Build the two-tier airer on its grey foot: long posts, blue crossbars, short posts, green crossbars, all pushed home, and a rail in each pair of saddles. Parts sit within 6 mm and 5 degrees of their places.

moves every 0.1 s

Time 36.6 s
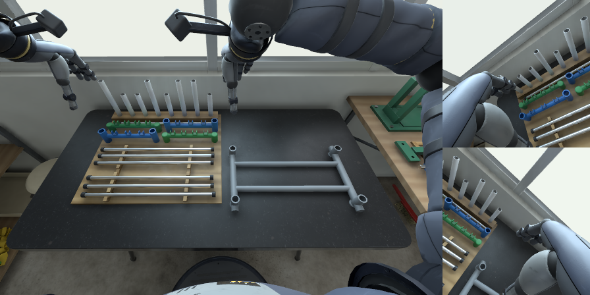C552 R506567342500600500491500600096t515488623i521606624m504606625r487607622l472604602e588535315 L414570347500600500509500400096t515512623i521394624m504394625r487393622l472396602e374566271 E495552

hold
R506500499500501500500
R514500497500502500500
R524500495500503500500
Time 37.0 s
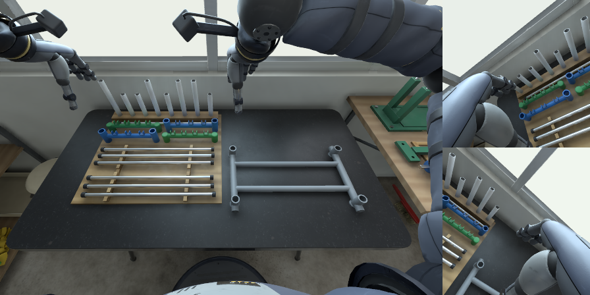C552 R510567341500600500493500600096t515488623i521606624m504606625r487607622l472604602e590535314 L414570348500600500509500400096t515512623i521394624m504394625r487393622l472396602e374566271 E495552

R533500493500505500500
R541499492500506500500
R547499491500507500500
R551500490500507500500
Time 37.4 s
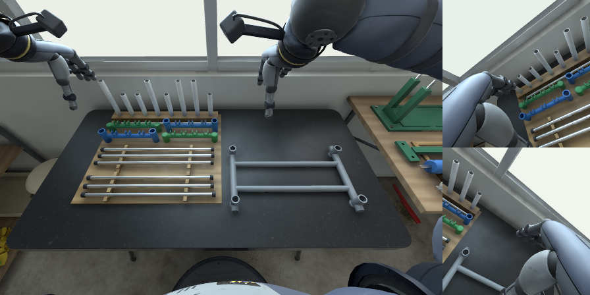C552 R526567338500600500502500600096t515488623i521606624m504606625r487607622l472604602e605537306 L414570348500600500509500400096t515512623i521394624m504394625r487393622l472396602e374566271 E495552

R552500489500508500500
R552500489499508500500
R551499489499507499500
R551499490500507499500
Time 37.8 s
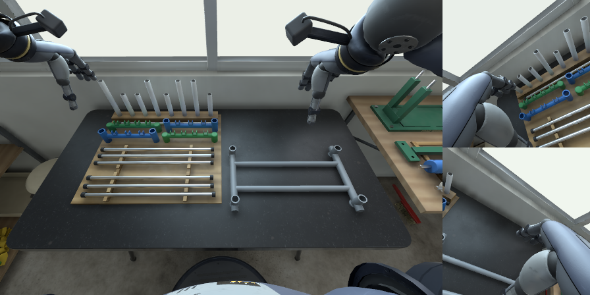C552 R552567333500600500514500599096t515488623i521606624m504606625r487607622l472604602e622541291 L414570348500600500509500400096t515512623i521394624m504394625r487393622l472396602e374566271 E495552

R552499490500508500500
R552500490500508500500
R552500489500507499500
R551500489499507499500
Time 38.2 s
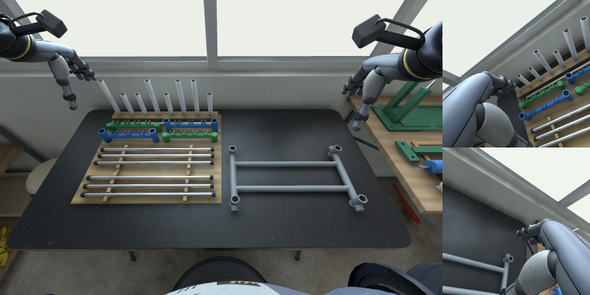C552 R575567328500600500526500597096t515488623i521606624m504606625r487607622l472604602e634546270 L414570348500600500509500400096t515512623i521394624m504394625r487393622l472396602e374566271 E495552

R549500490499508500500
R545499491500507500500
R540499492500506500500
R535500493500505500500
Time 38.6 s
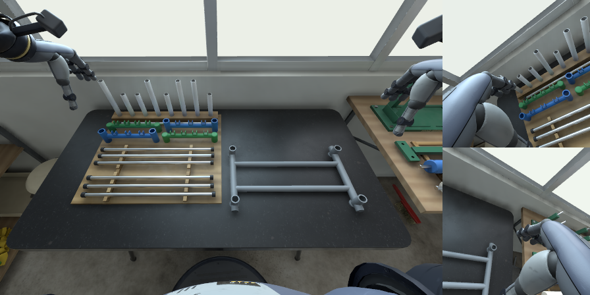C552 R592567325499600500534500594096t515488623i521606624m504606625r487607622l472604602e639550251 L414570348500600500509500400096t515512623i521394624m504394625r487393622l472396602e374566271 E495552

R529500495500504499500
R523500496500504499500
R517500497500503500500
R510500498
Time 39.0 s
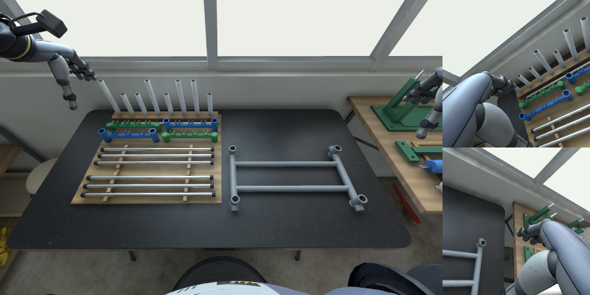C552 R603567323499600500540500592096t515488623i521606624m504606625r487607622l472604602e639551242 L414570348500600500509500400096t515512623i521394624m504394625r487393622l472396602e374566271 E495552

R504500499
hold
hold
B500500499
B499500493
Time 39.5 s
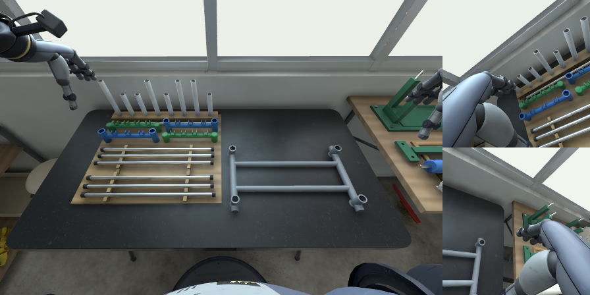C552 R604567323500600500540500592096t515488623i521606624m504606625r487607622l472604602e639551242 L414570348500600500509500400096t515512623i521394624m504394625r487393622l472396602e374566271 E495552

B498500482
B497500469
R502500499 L502499500 B496500458
R502500499500501500500 B495500448
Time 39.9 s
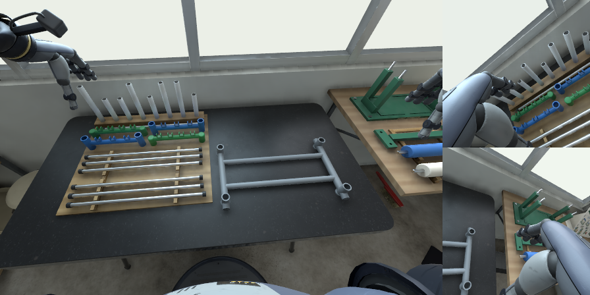C552 R604567323500600500540500592096t515488623i521606624m504606625r487607622l472604602e639551244 L414570348500600500509500400096t515512623i521394624m504394625r487393622l472396602e373566269 E495552

B494500439
R500499499 L501500500 B494500433
B493501428
R501500499 B493501425
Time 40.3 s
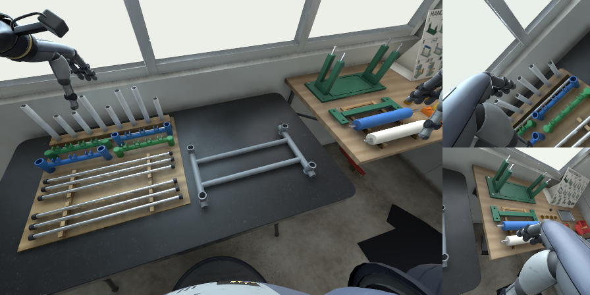C552 R604567322500600500540500591096t515488623i521606624m504606625r487607622l472604602e639551246 L415570348500600500509500400096t515512623i521394624m504394625r487393622l472396602e373566268 E495552

B493501423
B493501424
B493501427
B493501432
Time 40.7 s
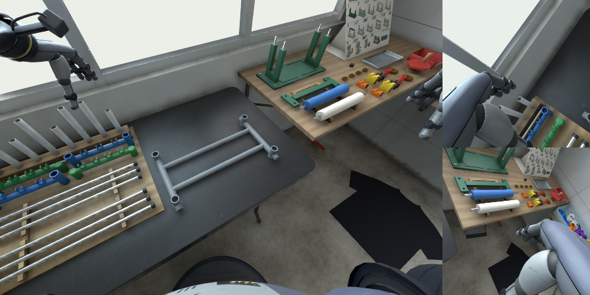C552 R604567322500600500540500591096t515488623i521606624m504606625r487607622l472604602e639551241 L415570348500600500509500400096t515512623i521394624m504394625r487393622l472396602e374566271 E495552

B494500439
B495500447
B496500456
R498500501 L499500500 B497500466
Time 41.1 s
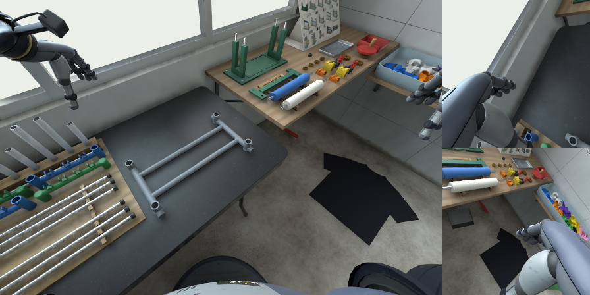C552 R604567322500600500540500591096t515488623i521606624m504606625r487607622l472604602e639551243 L415570348500600500509500400096t515512623i521394624m504394625r487393622l472396602e373566270 E495552

B498500478
L498500499 B499500490
R499499501
hold
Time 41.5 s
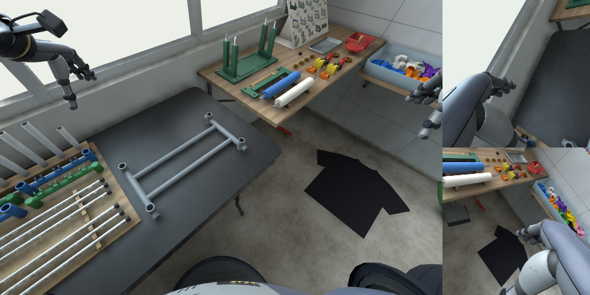C552 R604567323500600500540500591096t515488623i521606624m504606625r487607622l472604602e639551242 L414570348500600500509500400096t515512623i521394624m504394625r487393622l472396602e374566271 E495552

R499500501
L500500500
hold
hold
E506498
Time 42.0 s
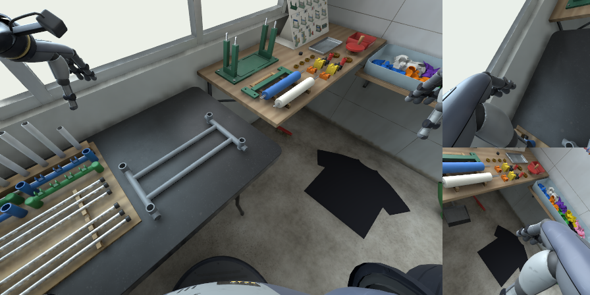C552 R604567323500600500540500591096t515488623i521606624m504606625r487607622l472604602e639551242 L414570348500600500509500400096t515512623i521394624m504394625r487393622l472396602e374566271 E495552

E527492
E558482
E587473
E600469
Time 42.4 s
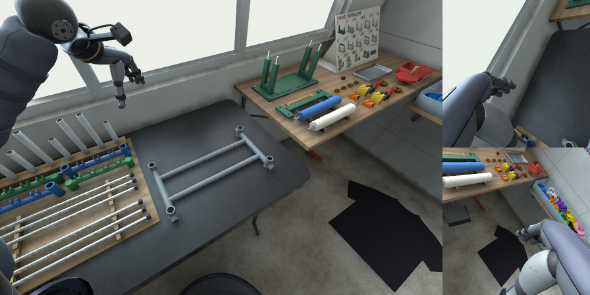C547 R623568293500600500562500578096t515488623i521606624m504606625r487607622l472604602e638553206 L447572365500600500483500401096t515512623i521394624m504394625r487393622l472396602e388568301 E510548

E591472
E562481
hold
hold
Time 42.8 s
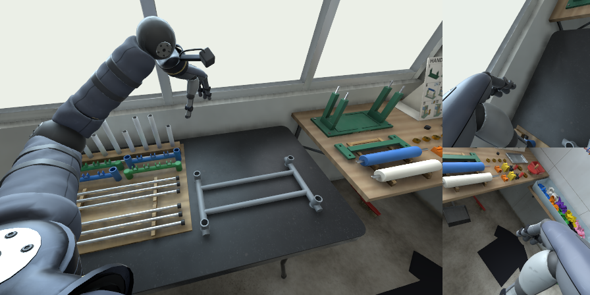C543 R636570258500600500581500559096t515488623i521606624m504606625r487607622l472604602e627554170 L484573374500600500458500409096t515512623i521394624m504394625r487393622l472396602e411569327 E525543

hold
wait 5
Li501500500r500516501l500505502
Li502500500m501500500r500543492l502529507
Li502500500m502500500r502562465l506558491
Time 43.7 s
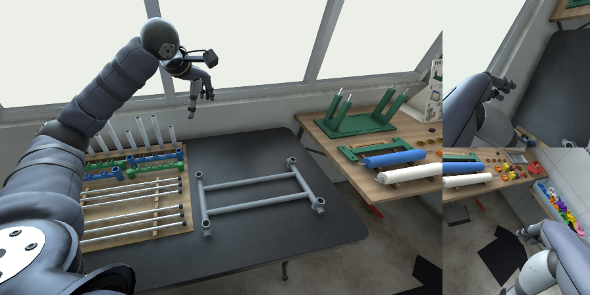C543 R636570257500600500581500559096t515488623i521606624m504606625r487607622l472604602e626554169 L485573374500600500457500410096t515512623i522395624m504394625r487412622l472405606e412569328 E526543

Lr503549448l507559464
Lr503523457l505534455
Li501500500r501504479l501508469
Ll500499486
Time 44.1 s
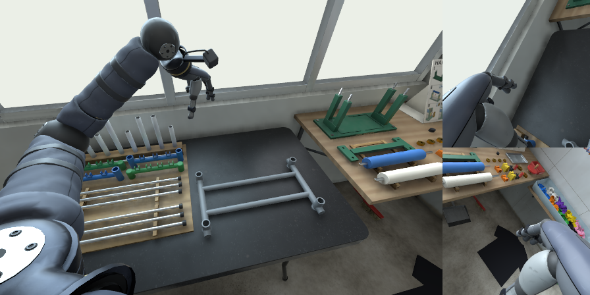C543 R636570257500600500581500559096t515488623i521606624m504606625r487607622l472604602e626554169 L485573374500600500457500410096t515512623i523394624m506394625r490460572l479462569e412569328 E526543

Lt500498501i500504501m500502500r500500496l500500494
L495495502500497500500t500489501i500514501m500511500
L487489504500494500500t500489501i500515501m500512500
L475488509500491500500t500487501i500511500m500512500
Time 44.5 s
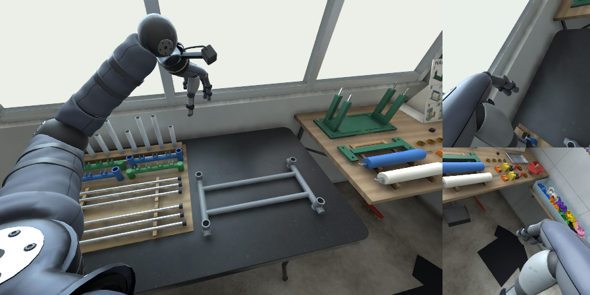C543 R636570257500600500581500559096t515488623i521606624m504606625r487607622l472604602e626554169 L482571374500600500461500408083t515503624i524407626m506403625r490460567l478461560e411568328 E526543

L464492513500487500500t500488500i500511500m500512500
L453496517499484501500t500487500i500511500m500512500
L445498520499482501500t500488500i500511500m500512500
L442501521499481500500t500489500i500510500m500512500
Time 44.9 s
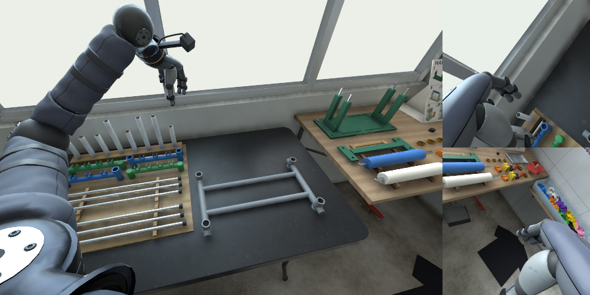C543 R636570257500600500581500559096t515488623i521606624m504606625r487607622l472604602e626554169 L463569382500600499483499401055t515489625i524420626m506417625r490460567l478461560e403566323 E526543

L442503520500480500500t500491500i500505500m500505500
L441503519500480501500t500498500i500504500m500505500
L440503518499480501500t500497500m500503500
L440503515499480501500i500503500m500502500r500500499
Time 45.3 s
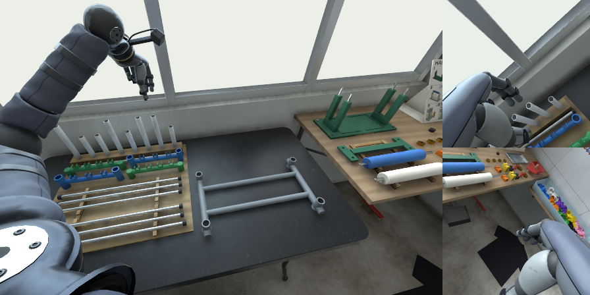C543 R636570257500600500581500559096t515488623i521606624m504606625r487607622l472604602e626554169 L437570390500600497514497401042t515482625i524426626m506425625r490460567l478461560e394564316 E526543

L440504512500480501500t501485497i499508498m500507498r500500498l501499498
L439504509500480501500t500499500i500500499m501501500r500499500l501500500
L438504506500480500500i500498500
L438504502499480500500t499506501r500500501l500500501
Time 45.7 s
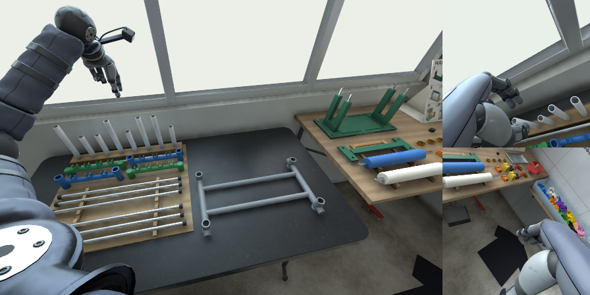C543 R636570257500600500581500559096t515488623i521606624m504606625r487607622l472604602e626554169 L413572394501600497539497408031t516475624i523430624m506428625r490460566l479461559e388561309 E526543

L438503500499480501500m500499500
L438503497499480501500
L438504494500480500500
L439506492500481500500
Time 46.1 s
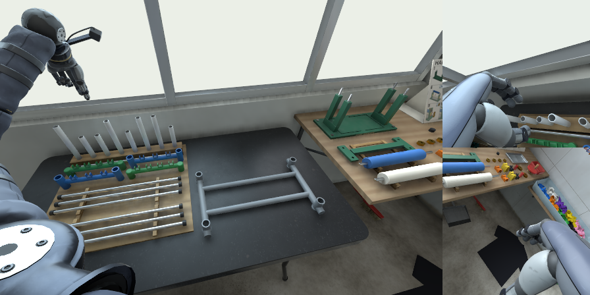C543 R636570257500600500581500559096t515488623i521606624m504606625r487607622l472604602e626554169 L383574392502600496568495427037t515479624i523427625m507427625r490460566l479461560e384558304 E526543

L439508491499480500500
L442513492499480500500
L446518493500481501500
L455525494500483501500
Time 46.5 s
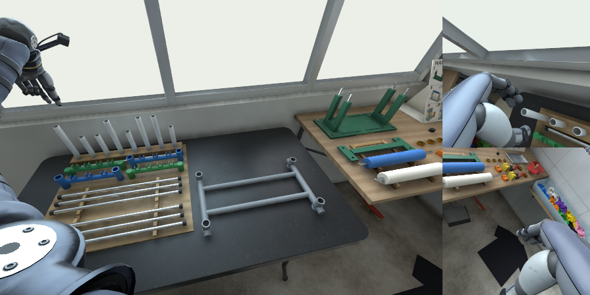C543 R636570257500600500581500559096t515488623i521606624m504606625r487607622l472604602e626554169 L360578389504600495585494447038t515479624i523427625m507427625r490460566l479461560e383557303 E526543

L466529495500485500500
L479531497499488500500
L490529499499491501500
L497524500500494501500
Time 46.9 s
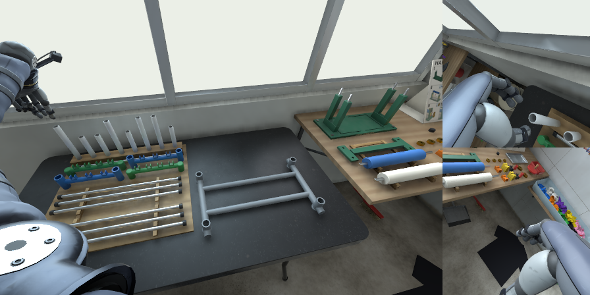C543 R636570257500600500581500559096t515488623i521606624m504606625r487607622l472604602e626554169 L346592387505600495594493467038t515479624i523427625m507427625r490460566l479461560e384559303 E526543

L499517500
L500509499
hold
hold
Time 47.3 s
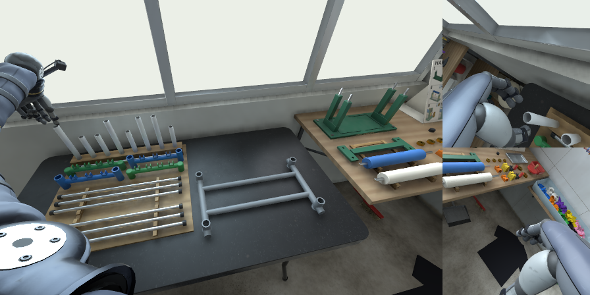C543 R636570257500600500581500559096t515488623i521606624m504606625r487607622l472604602e626554169 L346597387505600496595494470038t515479624i523427625m507427625r490460566l479461560e383559302 E526543

hold
hold
L501508501t500497500i500502500m500502500
L502516501t500495500i500505500m500505500
L502525501500500501500
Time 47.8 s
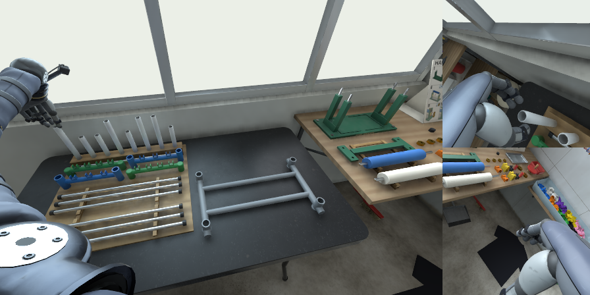C543 R636570257500600500581500559096t515488623i521606624m504606625r487607622l472604602e626554169 L347602387505600496595494470031t515476624i523430625m507430625r490460566l479461560e383560302 E526543

L501531501t501488498i500505499m500505499r500500499l500500499
L500535500t500499500i500501500m500501500l500501500
L500535500l500501500e499500499
L500530500l500500501e501500500
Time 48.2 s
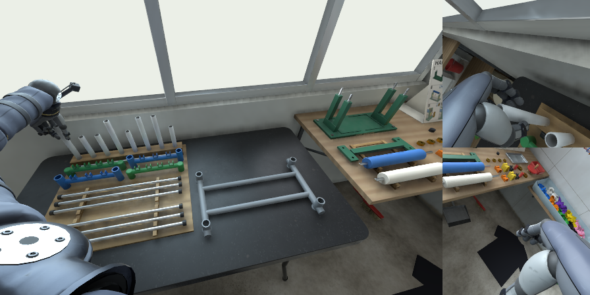C543 R636570257500600500581500559096t515488623i521606624m504606625r487607622l472604602e626554169 L347615387504600496595495469025t515472624i523432625m507432625r490460566l479462560e383561302 E526543

L500524500l500499500e502505501
L500519499r500500501
L500512500
L500505500
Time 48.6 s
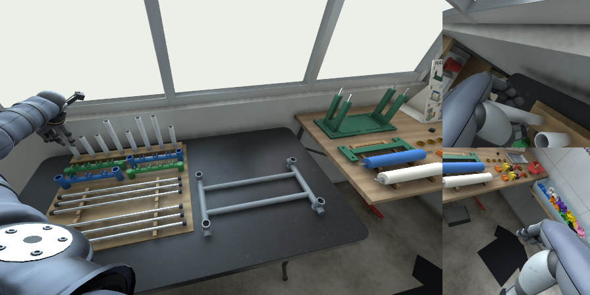C543 R636570257500600500581500559096t515488623i521606624m504606625r487607622l472604602e626554169 L347624387504600496595495470027t515474624i523432625m507432625r490460566l479461560e384563302 E526543

hold
hold
hold
hold
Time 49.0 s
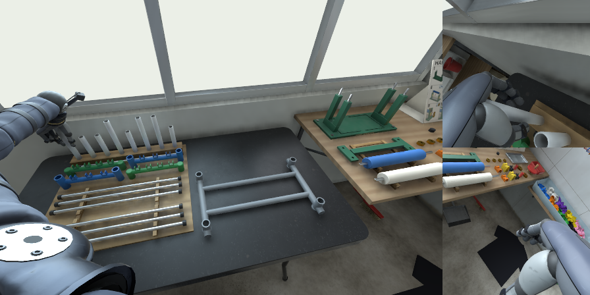C543 R636570257500600500581500559096t515488623i521606624m504606625r487607622l472604602e626554169 L347624387504600496595495470027t515474624i523432625m507432625r490460566l479461560e384563302 E526543

hold
hold
hold
hold
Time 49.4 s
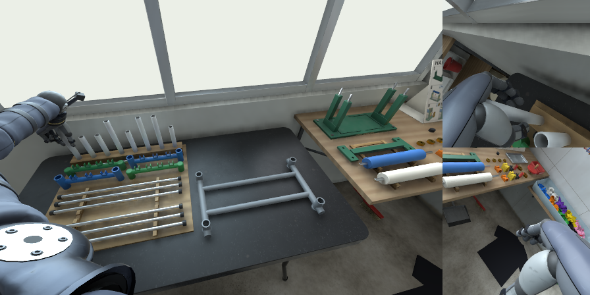C543 R636570257500600500581500559096t515488623i521606624m504606625r487607622l472604602e626554169 L347624387504600496595495469027t515474624i523432625m507432625r490460566l479461560e384563302 E526543

hold
hold
hold
hold
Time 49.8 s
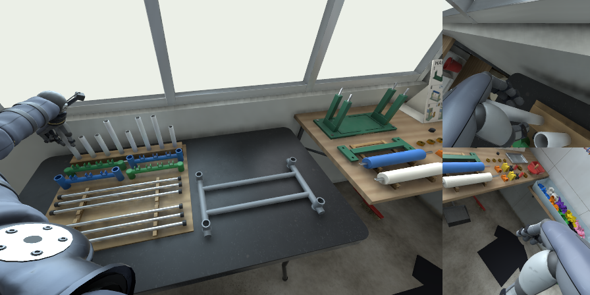C543 R636570257500600500581500559096t515488623i521606624m504606625r487607622l472604602e626554169 L347624387504600496595495469027t515474624i523432625m507432625r490460566l479461560e384563302 E526543

hold
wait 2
Lt500495500i500505500m500504500
hold
Li500505500m500505500
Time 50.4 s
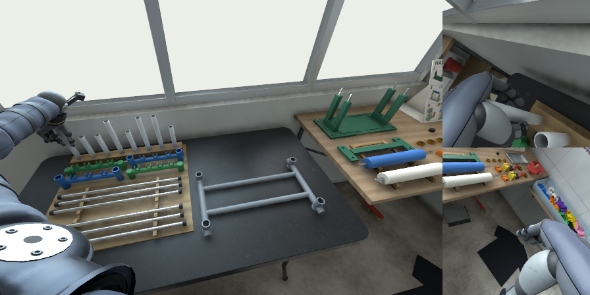C543 R636570257500600500581500559096t515488623i521606624m504606625r487607622l472604602e626554169 L347624387504600496595495469021t515471624i524435625m507435625r490460566l479461560e384563302 E526543

Li500505500m500505500
Lt500501500i500505500m500505500
Lt500499500i500501500m499500500
Lt500494498i500500499m500500499r500500498l500500499
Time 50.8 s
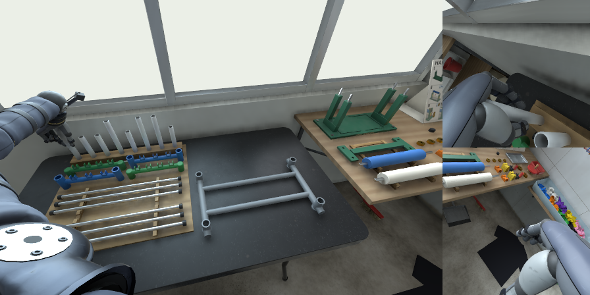C543 R636570257500600500581500559096t515488623i521606624m504606625r487607622l472604602e626554169 L347624387504600496595495469016t515471625i524440625m506439625r490460566l479461560e384563302 E526543

Lt501489497i499502498m500502498r500500497l501500497
L500495500
L499486500t500493498r500500497
L499475500501501500500i500502500r500500497l500500498
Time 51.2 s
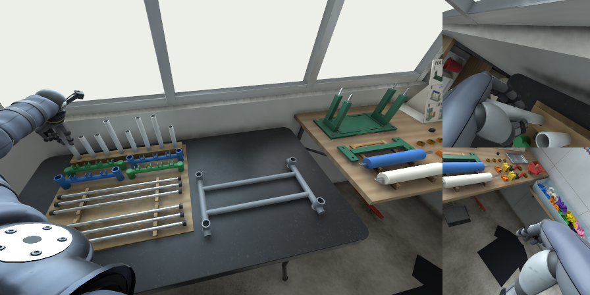C543 R636570257500600500581500559096t515488623i521606624m504606625r487607622l472604602e626554169 L347623387504600496595495469014t515468624i523440624m506439624r491460564l479461557e383562302 E526543

L500464499t500492498l500500498
L502454499500504500500r500500497l500500498
L506446500500509500500i500503499m500503499r500500497l500499498
L512443500500513500500m500504499l500499498
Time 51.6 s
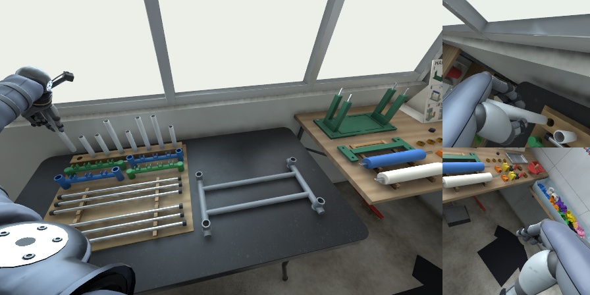C543 R636570257500600500581500559096t515488623i521606624m504606625r487607622l472604602e626554169 L348602387504600496593495463014t515468624i523440625m506438624r491460560l479460554e381557299 E526543

L521443500500514500500t501492498r499499497l500499498
L532449500500515500500l500499498
L542456499500515500500
L550465499500514500500
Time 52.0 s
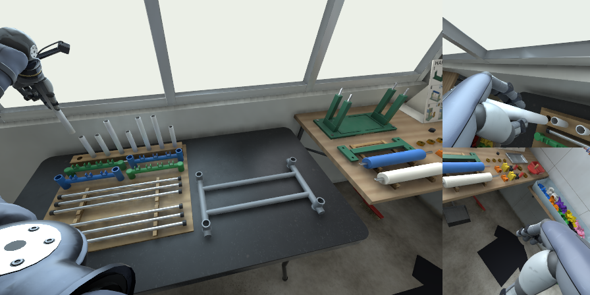C543 R636570257500600500581500559096t515488623i521606624m504606625r487607622l472604602e626554169 L361580387503600496582495443013t516468624i524440625m507439625r490459557l478459552e380554298 E526543

L555475499499514500500r500498499l500499499
L559484500499514499500
L562491500500514499500
L563497499500515499500
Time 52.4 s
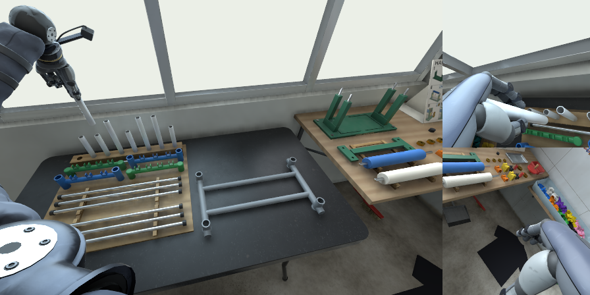C543 R636570257500600500581500559096t515488623i521606624m504606625r487607622l472604602e626554169 L386571387501600495568496427013t516468624i524440625m507439625r490458556l478458551e382556301 E526543

L563502499500515499500
L563505499500514499500
L563506499499514500500
L562506499499514500500e518511522
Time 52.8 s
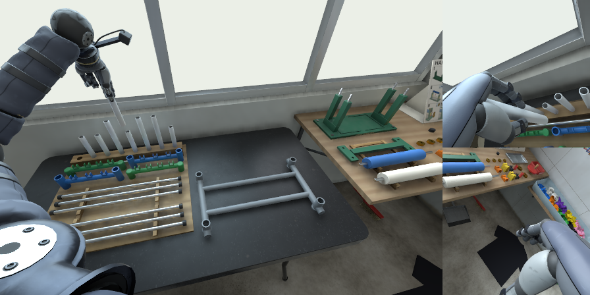C543 R636570257500600500581500559096t515488623i521606624m504606625r487607622l472604602e626554169 L414573386500600495551495414013t516468624i524440625m507439625r490458556l478458551e387561308 E526543

L562506500500514499500
L563506499500515499500
L563506499500515500500
L562506499500514500500
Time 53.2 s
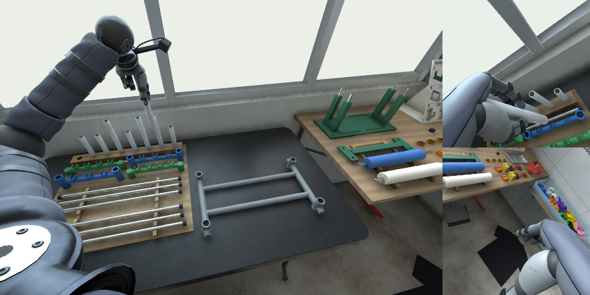C543 R636570257500600500581500559096t515488623i521606624m504606625r487607622l472604602e626554169 L441575386499600495530495405013t516468624i524440625m507439625r490458556l478458551e397566318 E526543

L562506499500514499500
L562506498500514499500
L562506498500514500500
L561505499500514500500e536504519
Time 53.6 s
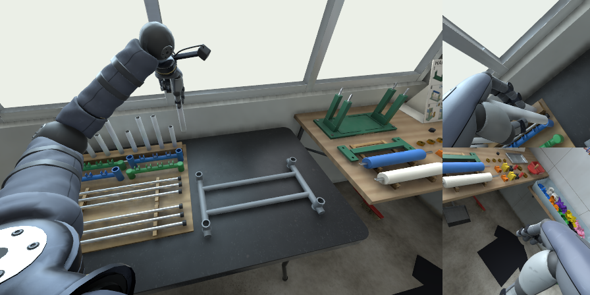C543 R636570257500600500581500559096t515488623i521606624m504606625r487607622l472604602e626554169 L465578386498600495512495401013t516468624i524440625m507439625r490458556l478458551e413571328 E526543

L562506499500515500500e537502517
L562506499500515499500
L562506499500514499500
L561506498500514500500
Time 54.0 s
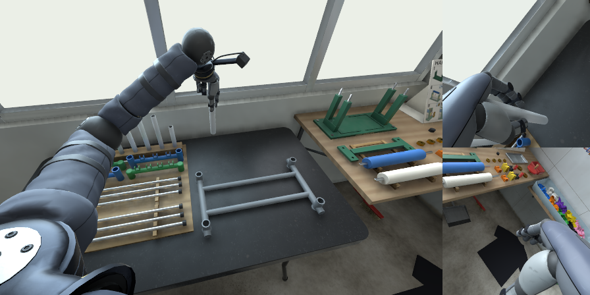C543 R636570257500600500581500559096t515488623i521606624m504606625r487607622l472604602e626554169 L496581386497600495487495401013t516468624i524440625m507439625r490458556l478458551e430572335 E526543

L562506498500514500500
L562506499500514499500
L562506499501514499500
L561507499501514499500
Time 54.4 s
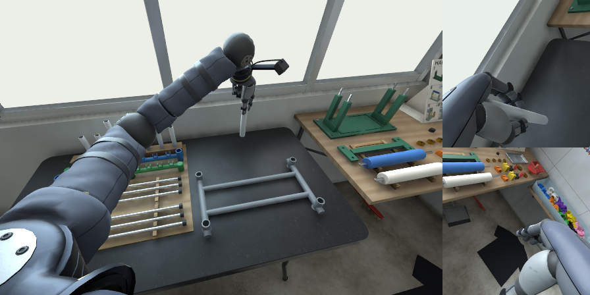C543 R636570257500600500581500559096t515488623i521606624m504606625r487607622l472604602e626554169 L520583385496600495469494405013t516468624i524440625m507439625r490458556l478458551e450572338 E526543

L561508498500514500500e544493499
L561510499500514500500e544492496
L560512499501515499500
L558516499501514499500
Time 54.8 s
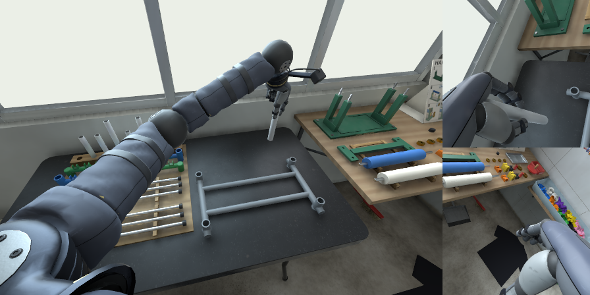C543 R636570257500600500581500559096t515488623i521606624m504606625r487607622l472604602e626554169 L550588385495600496446494416013t516468624i524440625m507439625r490458556l478458551e471569337 E526543

L556519499501514499500
L550523499500513499500
L540527500500511499500
L527528500501509499500
